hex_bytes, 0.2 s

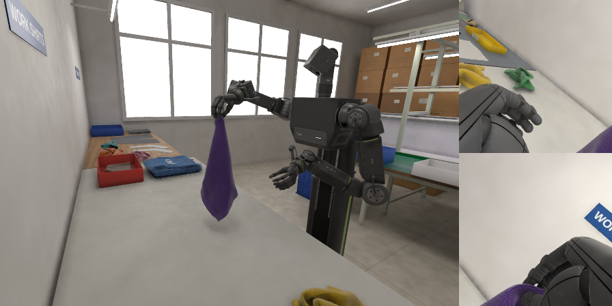R -35 71 847, -34 86 -37, -58 -50 -64, 1, tips 13 36 103, 19 50 106, 4 49 105, -10 43 102, -23 45 92. L 186 312 845, -92 38 -8, -8 1 100, 45, tips 13 -10 105, 18 -68 105, 3 -68 105, -11 -68 102, -24 -71 92. Base. Camera 514, 1 24 97, 100 -3 0

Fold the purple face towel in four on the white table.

800800800800800800FFF8008008008008008008008008008008008008008008008008008008008008006FF800800800800800800800800800800800800800800800800800800
